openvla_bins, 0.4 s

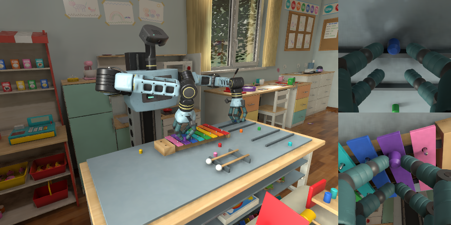R 64 98 816, -4 86 52, -96 11 -25, 10, tips 19 -13 131, 19 13 131, -19 7 129, -19 -7 129. L 416 44 1103, 11 98 16, 86 -17 49, 25, tips 19 21 131, 19 -20 131, -19 -21 131, -19 21 131. Base. Camera 390, -4 -96 -27

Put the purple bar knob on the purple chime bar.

128 128 128 128 128 128 0 128 128 128 128 128 128 128 128 128 128 128 128 128 129 128 128 128 128 57 128 128 128 128 128 128 128 128 128 128 128 128 128 128 128
